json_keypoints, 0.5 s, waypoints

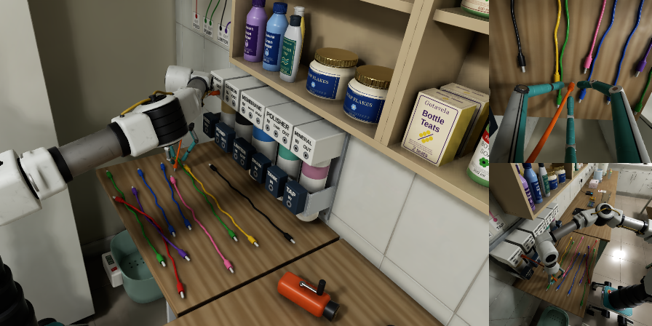R 616 132 58, -1 7 -100, -89 46 4, 31, tips 0 -22 200, 19 11 200, -19 11 200. Base. Camera 126 -899 780, 51 67 -54, 82 -57 8
{"arm": {"points": [617.3, 123.4, 177.3, 638.7, 120.0, 56.5, 593.4, 143.6, 58.6], "thumb": [0.0, -21.9, 199.5], "index": [19.2, 11.1, 199.8], "middle": [-19.0, 10.8, 199.9]}, "base": [0.0, 0.0, 0.000]}

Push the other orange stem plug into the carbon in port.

{"arm": {"points": [621.4, 127.5, 167.9, 640.8, 125.3, 47.3, 599.6, 146.7, 49.2], "thumb": [0.0, -19.7, 199.5], "index": [17.1, 9.9, 199.8], "middle": [-16.9, 9.7, 199.9]}}
